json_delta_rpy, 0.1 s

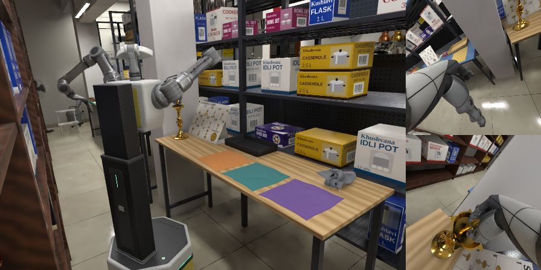R 570 127 277, 0 0 -100, 19 98 0, 16, tips 16 34 134, 26 67 135, 6 67 135, -11 47 60. L 100 651 270, 0 0 -100, -100 0 0, 104, tips 9 10 133, 25 -112 135, 7 -113 135, -11 -113 131. Base. Camera -986 -1153 597, 79 54 -28, 55 -83 -6

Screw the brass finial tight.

{"right": {"rotation": {"roll": 0.1, "pitch": 0.0, "yaw": -2.8}, "grip": 0.02}}
